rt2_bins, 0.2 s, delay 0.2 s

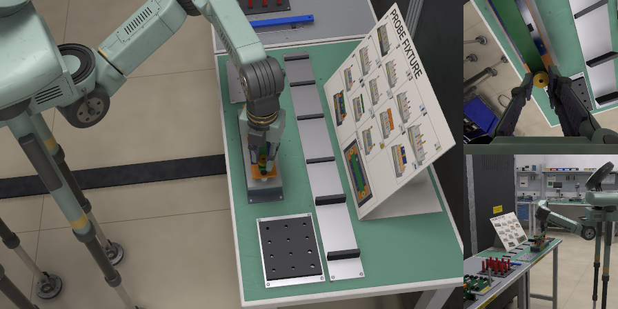R 535 -322 930, 0 0 -100, 68 -73 0, 23. Camera 201 -952 1918, 23 55 -81, 89 -45 -6

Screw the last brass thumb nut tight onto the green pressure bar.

0 128 128 128 128 128 42 255
